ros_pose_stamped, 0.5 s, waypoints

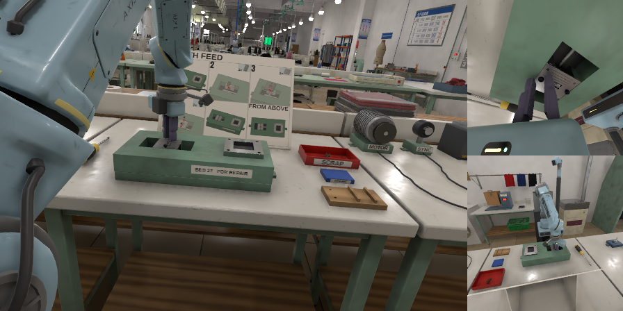R 612 -23 77, 0 0 -100, -70 -71 0, 15. Base. Camera -56 -173 298, 93 -1 -36, 3 -100 8
pose: {position: {x: 0.6124, y: -0.0228, z: 0.0771}, orientation: {x: 0.924, y: -0.381, z: 0.002, w: 0.001}}
gripper: {position: 0.0154}
base: {forward: 0.0000, left: 0.0000, turn_left: 0.000}

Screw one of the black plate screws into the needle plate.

pose: {position: {x: 0.6139, y: -0.0238, z: 0.0761}, orientation: {x: 0.953, y: -0.302, z: 0.002, w: -0.002}}
